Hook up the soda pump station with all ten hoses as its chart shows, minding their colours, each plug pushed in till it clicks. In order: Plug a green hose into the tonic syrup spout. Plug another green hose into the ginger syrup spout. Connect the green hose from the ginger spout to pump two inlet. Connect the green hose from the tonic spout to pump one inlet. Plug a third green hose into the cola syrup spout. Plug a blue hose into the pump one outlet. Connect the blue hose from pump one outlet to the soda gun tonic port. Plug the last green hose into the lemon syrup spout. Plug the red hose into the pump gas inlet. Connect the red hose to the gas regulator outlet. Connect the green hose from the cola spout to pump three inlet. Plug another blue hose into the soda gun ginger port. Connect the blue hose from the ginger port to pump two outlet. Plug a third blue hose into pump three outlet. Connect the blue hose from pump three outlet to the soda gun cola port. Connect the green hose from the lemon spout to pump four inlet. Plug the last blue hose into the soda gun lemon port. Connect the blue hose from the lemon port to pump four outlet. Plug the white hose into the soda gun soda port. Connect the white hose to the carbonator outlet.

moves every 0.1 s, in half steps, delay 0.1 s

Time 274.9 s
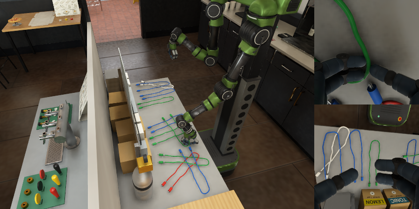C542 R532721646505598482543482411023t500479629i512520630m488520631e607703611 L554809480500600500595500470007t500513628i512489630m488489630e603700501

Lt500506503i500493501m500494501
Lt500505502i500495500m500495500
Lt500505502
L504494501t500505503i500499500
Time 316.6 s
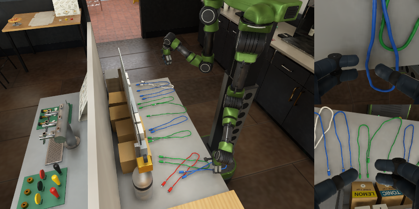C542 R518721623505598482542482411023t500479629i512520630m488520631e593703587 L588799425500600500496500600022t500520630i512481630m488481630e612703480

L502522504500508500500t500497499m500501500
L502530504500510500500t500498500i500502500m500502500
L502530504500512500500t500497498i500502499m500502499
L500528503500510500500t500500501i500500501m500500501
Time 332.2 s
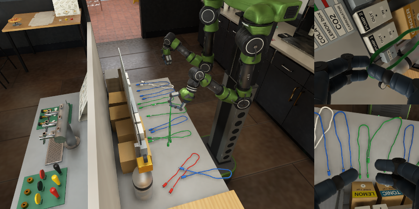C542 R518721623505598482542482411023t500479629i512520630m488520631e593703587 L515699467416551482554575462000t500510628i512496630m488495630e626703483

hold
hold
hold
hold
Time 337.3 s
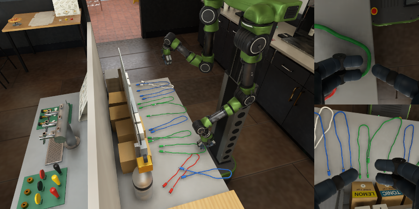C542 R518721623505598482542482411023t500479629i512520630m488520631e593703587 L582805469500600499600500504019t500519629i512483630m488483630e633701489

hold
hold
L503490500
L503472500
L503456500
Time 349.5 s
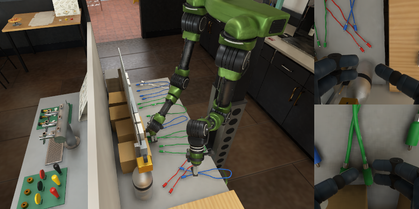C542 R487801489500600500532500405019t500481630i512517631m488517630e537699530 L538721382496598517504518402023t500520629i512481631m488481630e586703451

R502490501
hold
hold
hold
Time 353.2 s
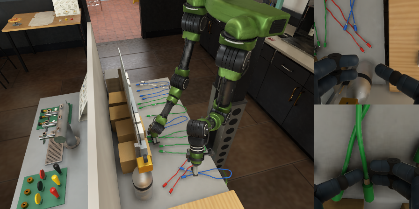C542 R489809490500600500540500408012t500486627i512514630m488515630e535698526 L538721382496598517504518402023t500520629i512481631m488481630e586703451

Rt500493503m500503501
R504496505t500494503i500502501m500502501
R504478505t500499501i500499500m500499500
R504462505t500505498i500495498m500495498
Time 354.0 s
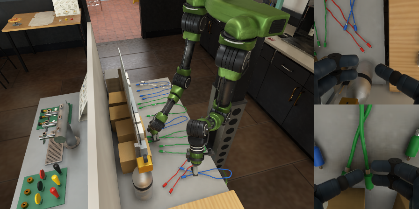C542 R489801490500600500540500408007t500489625i512514628m488513628e540700533 L538721382496598517504518402023t500520629i512481631m488481630e586703451

hold
Rt500498501
hold
hold
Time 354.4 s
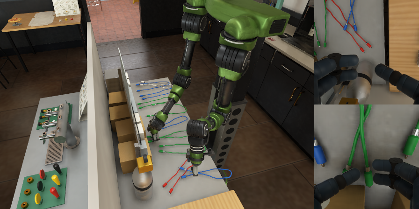C542 R489801490500600500540500408017t500483630i512516631m488516631e541700533 L538721382496598517504518402023t500520629i512481631m488481630e586703451

hold
hold
R500500503
hold
hold
R502500501
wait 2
R504510501
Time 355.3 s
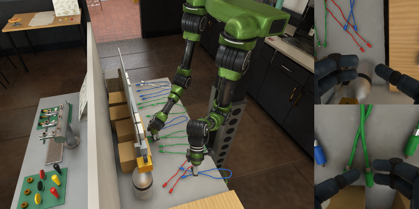C542 R489801490500600500540500408017t500483630i512516631m488516631e540700533 L538721382496598517504518402023t500520629i512481631m488481630e586703451

R507520500
R509526502
R509528502499500502500
R509526502
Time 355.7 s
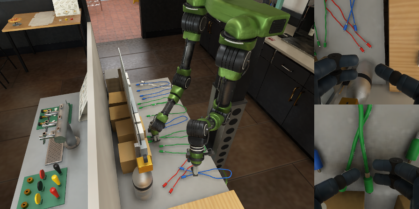C542 R491805490500600500540500408017t500483630i512516631m488516631e539700531 L538721382496598517504518402023t500520629i512481631m488481630e586703451

R506524502
R503520502
R502516501
R502510501
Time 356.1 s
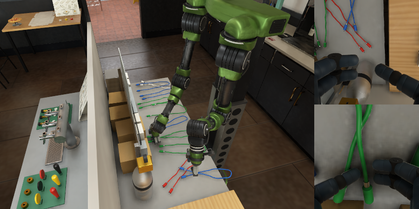C542 R491809490500600500540500408017t500483629i512516631m488516631e538699529 L538721382496598517504518402023t500520629i512481631m488481630e586703451

hold
Rt500504501i500495500m500495500
hold
Ri500495500m500495500
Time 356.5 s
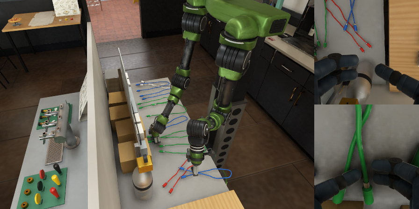C542 R491809490499600500540500408012t500485628i512514631m488514631e537699528 L538721382496598517504518402023t500520629i512481631m488481630e586703451

Rt500503501i500495500m500495500
Rt500503501i500495500m500495500
Ri500495500m500495500
Rt500503501i500495500m500501500
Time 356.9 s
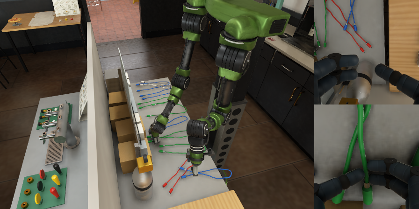C542 R491809490499600500540500408004t500489628i512509631m488509631e537699528 L538721382496598517504518402023t500520629i512481631m488481630e586703451

Rt500499501i500495500m500501500
Ri500494500
Rt500501500i500499499m500498499
Rt500504499i500497498m500496498
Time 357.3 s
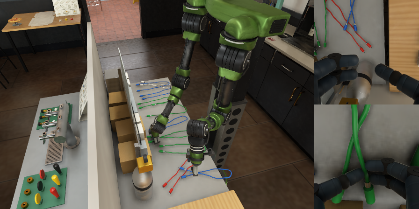C542 R491809490499600500540500408004t500488629i512506631m488510631e537699528 L538721382496598517504518402023t500520629i512481631m488481630e586703451

Rt500507497i500495497m500494497
Rt500508496i500494496m500493496
Rm500494497
Ri500494497
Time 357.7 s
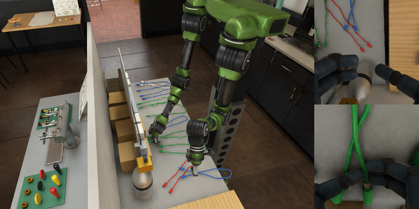C542 R491809490499600500540500408002t500489628i512507630m488509630e537699528 L538721382496598517504518402023t500520629i512481631m488481630e586703451

hold
hold
R507500500
R512496494498498499500
R525496484500482500500
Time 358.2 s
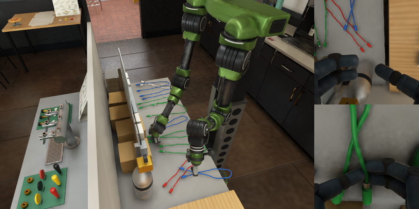C542 R492809490500600500540500408002t500489628i512507630m488509630e538699528 L538721382496598517504518402023t500520629i512481631m488481630e586703451

R531496476500466500500t500506498i500495498m500495498
R526496480500468500500t500503499i500497499m500497499
R515498491t500502499
hold
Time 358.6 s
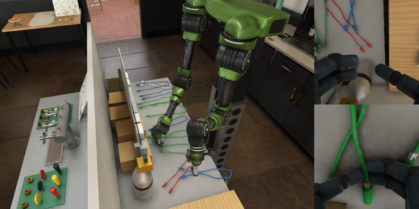C542 R496809486500600500555500416003t500489629i512507631m488509631e541700529 L538721382496598517504518402023t500520629i512481631m488481630e586703451

hold
hold
hold
hold
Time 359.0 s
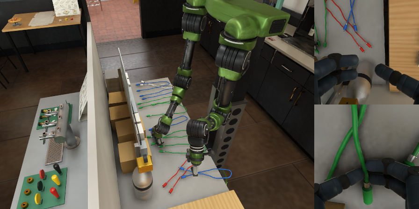C542 R496809486500600500555500416003t500488629i512507631m488509631e541700530 L538721382496598517504518402023t500520629i512481631m488481630e586703451

hold
Ri500498499m500498499
Rt500498500i500504499m500503499
Rt500493501i500510500m500508500
Rt500492501i500511500m500509500
Ri500509500
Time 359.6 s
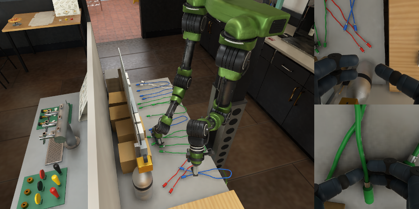C542 R496809486500600500555500416012t500485629i512513631m488514630e541700530 L538721382496598517504518402023t500520629i512481631m488481630e586703451

Rt500496500m500504500
Rt500497500i500502500
R502500501
R502490501t500498500
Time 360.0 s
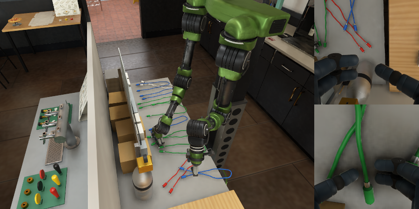C542 R496809486500600500555500416023t500479629i512519631m488519631e541700530 L538721382496598517504518402023t500520629i512481631m488481630e586703451

R502472501
R502456501t500500501
R502448501t500501500
R502456501
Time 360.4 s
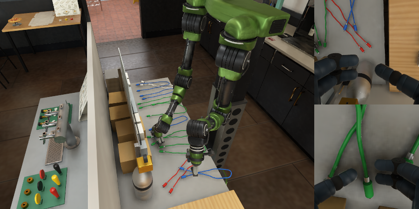C542 R496804486500600500555500416024t500478630i512519631m488519631e544701534 L538721382496598517504518402023t500520629i512481631m488481630e586703451

R502474501t500501500
hold
hold
hold
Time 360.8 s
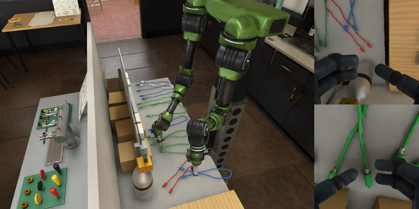C542 R496799486500600500555500416023t500479630i512519631m488519631e545702536 L538721382496598517504518402023t500520629i512481631m488481630e586703451

hold
R474498485493494510500
R451496472488490519500
R455496473488492519500
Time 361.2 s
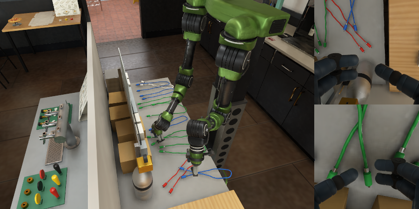C542 R495799485499600499556500417023t500479630i512519631m488519631e545702536 L538721382496598517504518402023t500520629i512481631m488481630e586703451

R477498487
R494500498
hold
hold
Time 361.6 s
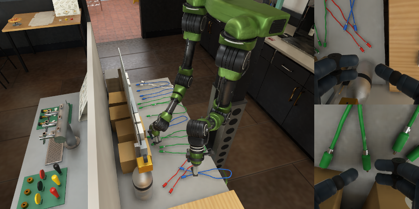C542 R489799482491599494559500419023t500479630i512519631m488519631e544701535 L538721382496598517504518402023t500520629i512481631m488481630e586703451

R503518502
R503536502
R502542501
R500538503
